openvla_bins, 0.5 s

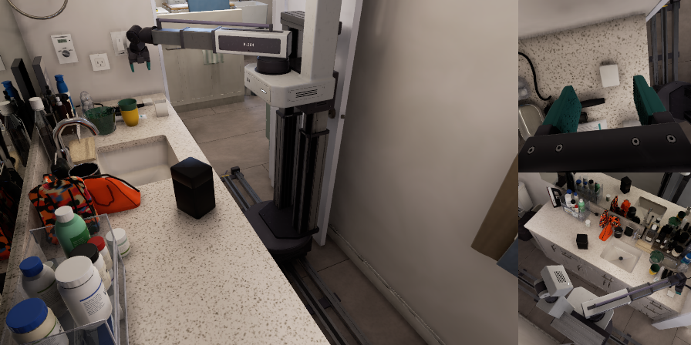R -605 -538 1701, -17 57 80, 90 -24 36, 68. Base. Camera 698, 0 -83 -56

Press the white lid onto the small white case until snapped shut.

128 158 149 126 129 127 184 128 128 128
